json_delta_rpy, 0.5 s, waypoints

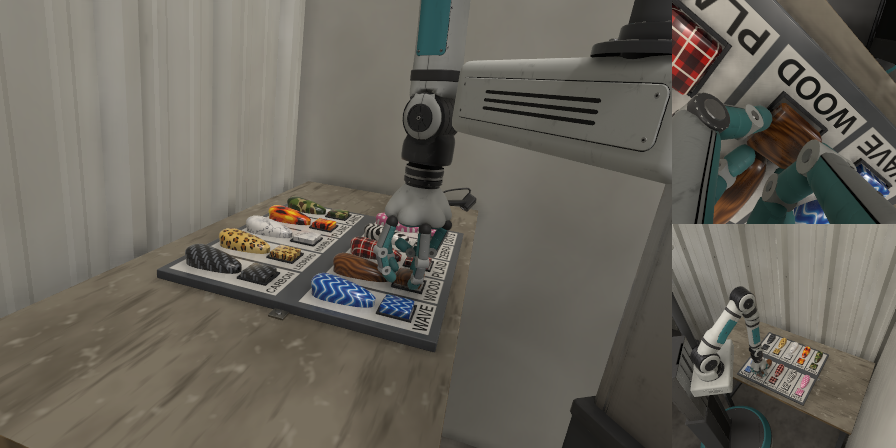R 299 166 40, 0 -1 -100, -69 72 0, 46, tips 0 -29 146, -20 6 93, 18 25 149, -20 27 147, -31 -10 147. Base. Camera -316 494 330, 91 -28 -31, -27 -96 9

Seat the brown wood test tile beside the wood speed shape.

{"arm": {"position": {"x": -0.4, "y": 0.1, "z": -4.7}, "rotation": {"roll": -0.1, "pitch": 0.1, "yaw": 2.0}, "grip": 0.20, "thumb": {"thumb_x": 0.0, "thumb_y": 0.0, "thumb_z": -1.5}, "index": {"index_x": 0.3, "index_y": -0.1, "index_z": 0.5}, "middle": {"middle_x": 0.0, "middle_y": -0.1, "middle_z": -0.7}, "ring": {"ring_x": 0.4, "ring_y": -1.4, "ring_z": -1.3}, "little": {"little_x": -2.4, "little_y": -0.9, "little_z": 0.0}}, "base": {"forward": 0.0, "left": -0.2, "turn_left": 0.0}}
